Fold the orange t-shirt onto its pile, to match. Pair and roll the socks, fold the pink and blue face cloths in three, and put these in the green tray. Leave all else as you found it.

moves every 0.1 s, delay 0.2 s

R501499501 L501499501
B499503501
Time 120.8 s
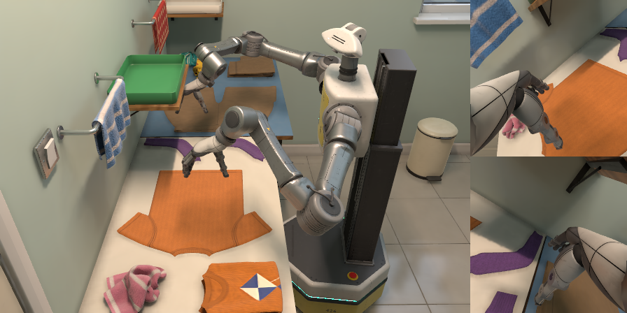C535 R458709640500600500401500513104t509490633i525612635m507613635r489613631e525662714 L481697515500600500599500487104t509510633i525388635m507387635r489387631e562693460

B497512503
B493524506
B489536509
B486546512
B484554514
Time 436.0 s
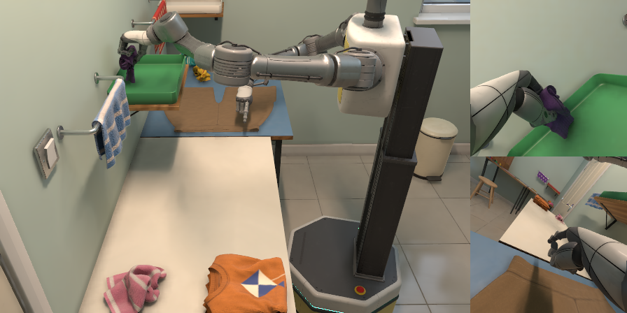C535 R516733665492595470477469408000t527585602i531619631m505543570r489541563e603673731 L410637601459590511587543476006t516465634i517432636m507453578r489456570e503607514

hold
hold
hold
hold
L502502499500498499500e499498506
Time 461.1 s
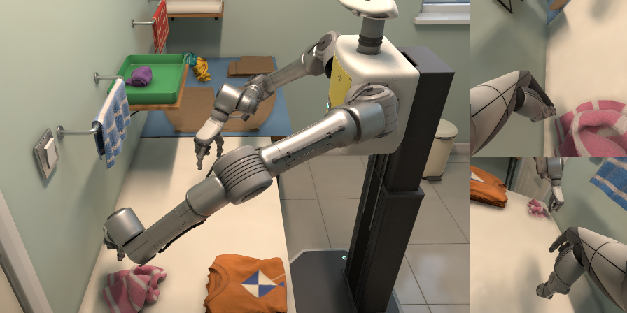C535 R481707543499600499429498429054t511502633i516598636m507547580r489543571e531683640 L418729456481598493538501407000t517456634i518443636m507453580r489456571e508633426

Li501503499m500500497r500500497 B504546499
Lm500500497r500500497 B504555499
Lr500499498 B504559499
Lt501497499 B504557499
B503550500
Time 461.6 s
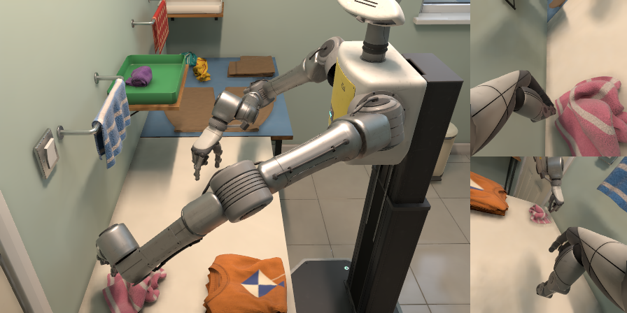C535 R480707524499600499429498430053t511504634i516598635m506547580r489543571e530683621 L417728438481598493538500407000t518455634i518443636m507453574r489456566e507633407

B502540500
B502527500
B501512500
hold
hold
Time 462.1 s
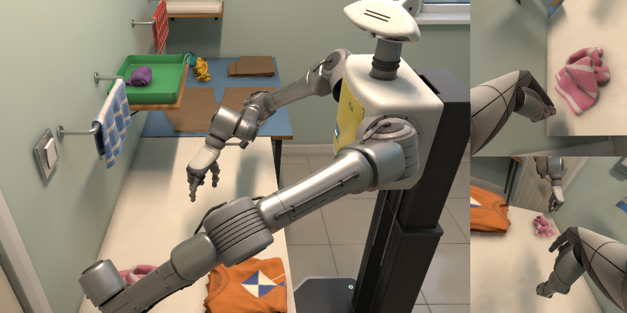C535 R479706500498600499429498430053t511504634i516598635m506547580r489543571e529683598 L415728414480598493537501407000t518456634i518443636m507453573r489455565e505633384

hold
Li500503499
hold
hold
hold
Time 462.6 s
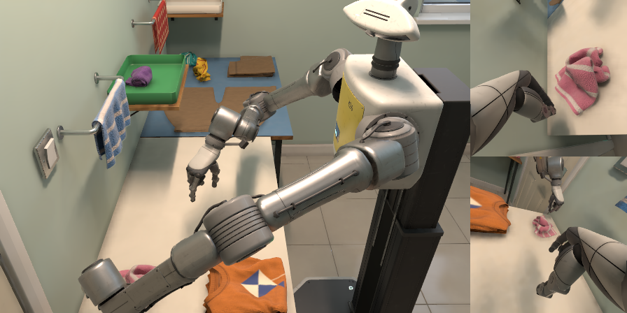C535 R479706501498600499429498430053t511504634i516598635m506547580r489543571e528683597 L415728415481598493537500407000t518456634i518443636m507453573r489455565e505633383

hold
R491502494499502499500t500501500i500499500 L503496501501494499500t501498499i501502499m500500501r500500501
R481505486498505498500t501502500i500498500 L505495500503488497500t500501499i501500500m500500503r500501503
R476507482498506498500t500503500i500497500 L505495500503485496500t499507500i499494501m500500506r500501505
R476507483498506499500t500508500i500493500m500500497r500500498 L506496500503485496500t499505500i499496500m500500506r500501505
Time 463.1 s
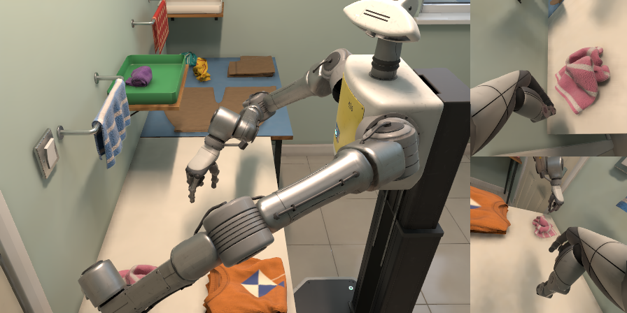C535 R477707499499600498428498430053t511504634i516598635m506547580r489543571e528684596 L416728414481598493540501408000t518455634i518442636m507453574r489455565e505632382

R476507484497505499500t501503500i500497500m501500500r500500501 L505495500503486497500t499507500i499494500
R476506484497505498500t500504500i500497500r500500501 L506494501503486497500t500502501i500498500
R477506484497506498500t500508500i500493500m500500499r500500499 L506494501503486497500t499504500i499495500
R477507484498506499500t501503500i500497500m500500501r499500500 L505494500503485497500i499497500
R476507483498506499500t500503500i500496500m499500500r500500499 L505495501503485497500t499505500i499495500
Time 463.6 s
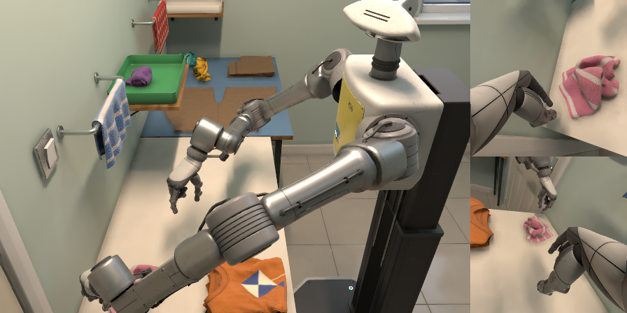C535 R464711490503600494422499438044t512509634i517592635m507547580r489543571e522685584 L418726414490599495563502422002t516463634i517436636m507453580r489457571e507627379

R476507483497506499500t500498500i499500500m500500501r500500501 L505495501503486496500t500502500i500499500
R476506484497506499500t500499500i500498500 L506495500503486496500t499504500i499496500
R477506484497506499500t500504500i500494500m500500499r500500499 L505494500503486497500t500501500i500498500
R477506484498506499500t500501500i500498500m500500501r500500501 L506495501503485497500t499504500i499495500
R477507484498506499500t500503500i500499500 L506496501503485497500t500501500i500498500
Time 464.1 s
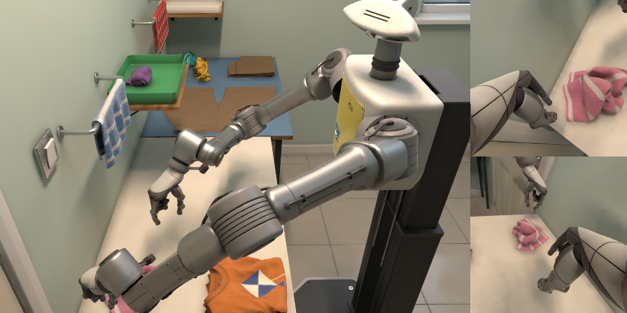C535 R451715481506599489415500447038t512513634i516587635m507547580r489543571e517686572 L421724414497600499581502442008t516467634i517432636m507453581r489457571e508621377

R479507485498505499500t500501500i500498500m500500501r500500501 L505498501504485498500t499504500i499495500
R481507487498505500500t500505500i501492499m500500497r500500497 L504502501504485499500t500501500i500499500
R483507487498505500500t500501500i500499500m500500499r500500499 L504504501504485500500t499504500i500496500
R483508488497506500500t500499500i500501500r500500501 L504504502504484500500t500501500i500499500
R483507488497506501500t500501500m500500502r500500502 L504504502505484500500t500504500i500496500
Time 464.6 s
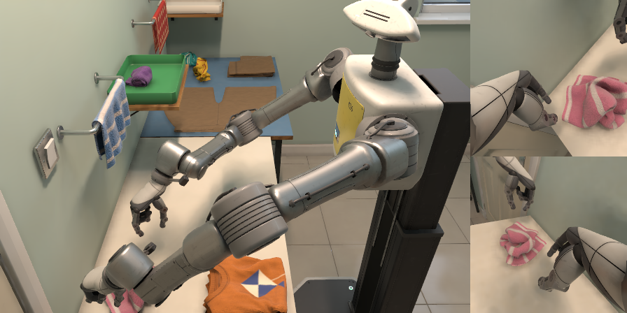C535 R439719472508599485411501455031t513517634i516581635m507547580r489543571e513684559 L423723414501600506594501466015t515471634i516427636m507453581r489457571e510619375

R483507488498505501500t500501500 L503504502505485500500t500501500i500499500
R483508487498505500500i500498500 L504505501504484500500t500503500i500497500
R483508487498506500500t500505499i500493499m500500498r500500498 L504504502504484500500t500501500i500499500
R483507487498506500500t501502500i500499500m500501500r500500499 L504504502504484500500t500502500i500497500
R484507488498505500500t500504500i500497500m500500499 L504504501504485500500i500499500
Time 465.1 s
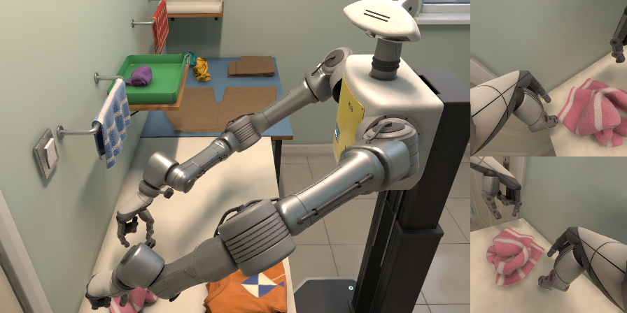C535 R430724465508598481407500464030t513518634i516582635m507547580r489543572e511683548 L424726415499599514600502495020t515474634i516424636m507453581r489457571e513625371

R483507488498505500500t500499501i500502501m500500501r500500501 L504504501504485501500t500502500i500498500
R483508488498505500500t500501500i500498500 L504504502504484501500
R483507487498505500500t500506499i500493499m500500499r500500499 L504505502505484500500t500502500e498512503
R485507488498505501500t500501500i499500500m500500501r500500501e495480469 L503504502504485500500e497508504
R491503493499504501500i500502500m500500501e496484480 L503502501502491500500
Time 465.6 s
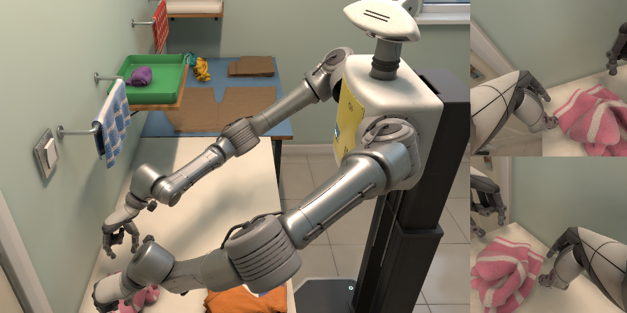C535 R420728457507597477404501472026t514521634i517579636m507547580r489543571e509677534 L425729415493598521597502524023t514476634i516421636m507453581r489457571e515631368

Rr500500501
R501498502t500499500i500501500
L501498502500500500500
R502500501 L501500502500501500500
R503508500 L500508502500505500500
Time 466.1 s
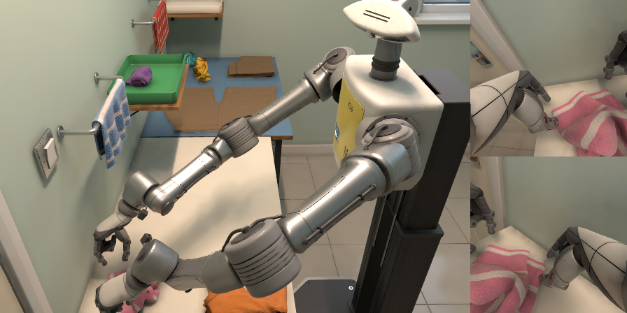C535 R415730454506597475403500477025t514522634i517579635m507547580r489543572e508672527 L426730416490597524593500537025t514478634i516421636m507453581r489457571e515633369

R504516499e501496490 L500517503500510500500t500499500i500501499
R505521498e500494489 L501521505500513500500
R504519498e501494486 L501520505500512500500i500501500
R503511499e503495488 L501512503500507501500
Re502496492 L501503502500503501500
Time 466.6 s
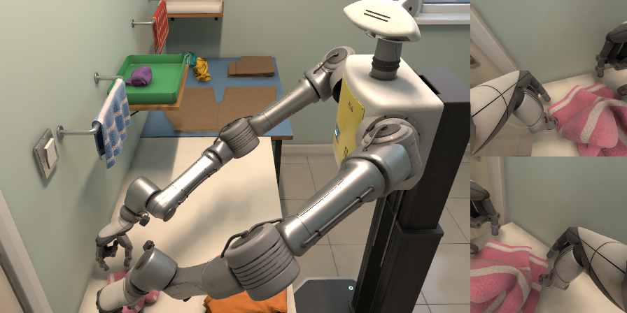C535 R416737453506597475403500477025t514522634i516579635m507547580r489543572e508672525 L426736417494597525597500526024t514477634i517422635m507453581r489457571e515637370

hold
L502498501
hold
R503498502
R504501502 L501501501
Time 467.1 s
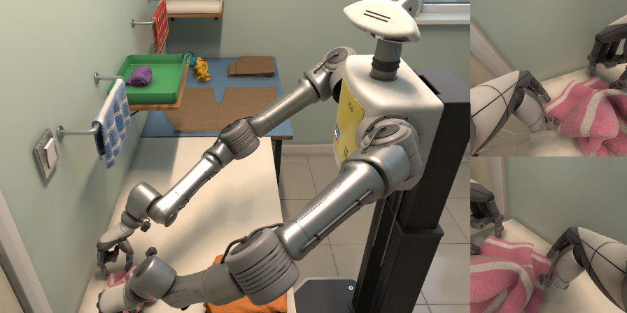C535 R416740452506597475403500477025t514522634i516579635m507547580r489543572e508671523 L426740417495597525598500519023t514477634i517422636m507453580r489457571e515640370

R504505501 L501505501
R504508500 L501508501
R504509500 L501509501
R505507500 L501506501
R504506501 L501503500
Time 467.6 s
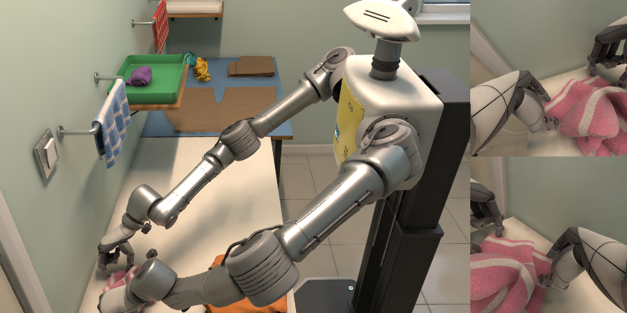C535 R416742452506597475403500477025t514522634i516579635m507547580r489543572e509672521 L426742418495597525598500519023t514477634i517422636m507453580r489457571e515642371

R503504501 L500502500
R503503502t500499501
Lt500500501i499500500
R503502502
hold
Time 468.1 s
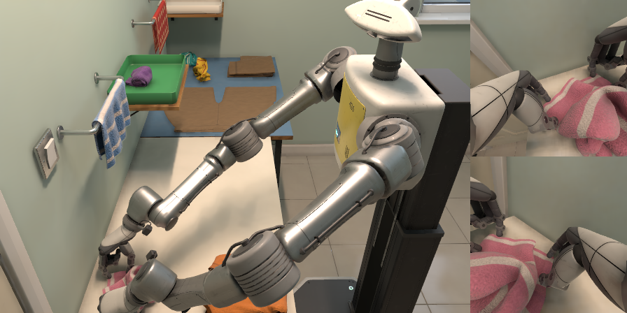C535 R416743452506597475403500477024t514523634i516579635m507547580r489543572e509671519 L426742417495597525598500519023t514477634i517422636m507453580r489457571e515643371

R503502502t500498500
hold
L502502500
Rt500501500i500497500 Lt501496499i501503499
Rt500505499i500494499m500500499r500500499 L501501500t501491498i501509498m500500498r500500498
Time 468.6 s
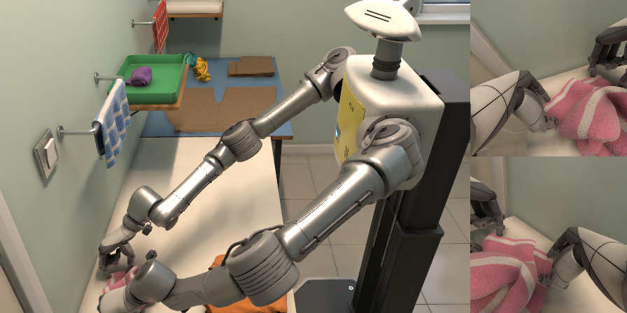C535 R417743452506597475403500477024t514523634i516580635m507547580r489543572e509671519 L426742417495597525598500519023t514477635i516422636m507453580r489457571e515643371

Rt501512498i501488498m500500497r500500497 Lt501487497i502513497m500500496r500500497
Rt501517496i502484496m500500496r500500497 Lt501485497i502514497r500500497
Rt501515497i502487497r500500497 L501501501t500488497i501511498m500500497r500500497
Rt500510498i501491498m500500497r500500497 Lt500491498i501507499m500500497r500500497
R503500502t499504500i500496500m500500497r500500497 Lt499496500i500503500m500500497r500500497
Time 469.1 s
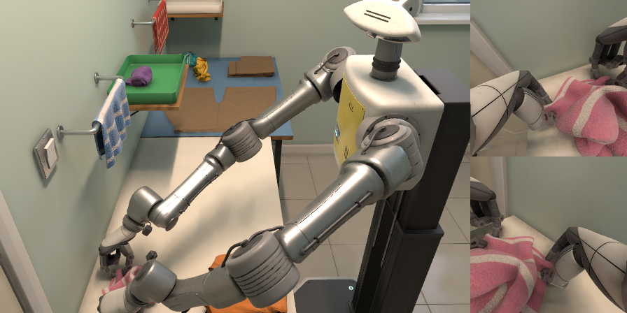C535 R417743452506597475403500477004t516536631i518566633m507547577r489543569e509672519 L426743417495597525598500519003t517463632i518436632m507453577r489457568e515643371

Rt499500501i500500501m500500497r500500497 L501501501t499499501i500500501m500500497r500500497
R503501502t499498501i499502501m500500497r500501497 Lt499501501i499499501m500500497r500499497
Rt499497502m500500497r500501497 Lt499502501i499499501m500500497
Rt499495502i499504501m500501498 Lt499503501r500498499
Ri499504502m500501500r500501500 L501502502i500499500m500500501r500499501
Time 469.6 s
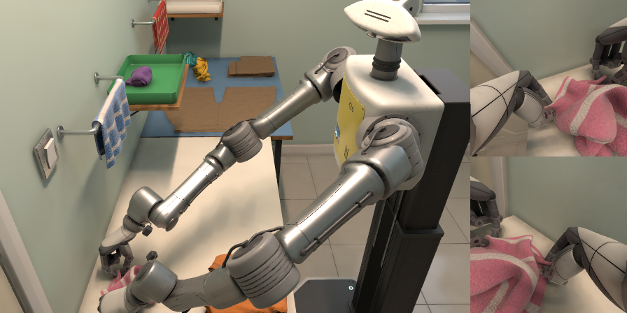C535 R417743452506597475403500477000t517540631i518564633m507547572r489544564e510672519 L426743417495597525598500519000t517461632i517436634m507453572r489456563e515644371

Rt498494502m500500502r500500502 Lt499504501i500498500r500500502
Rt498493502i499505502r500500504 Lt499506502i500496501m499500505r500501504
R503503502t498491502i499506501m500498505r500499506 L501502501t498508502i499495501m499500506r500501506
R503503502i499507501m500498505r500499506 Lt498509502i499495501r500501506
Rt498491501i499507501 Lt498509501i499496500
R504502502t498490501i499506501m500500503r500500502 Lt498510501i499497500m500500502
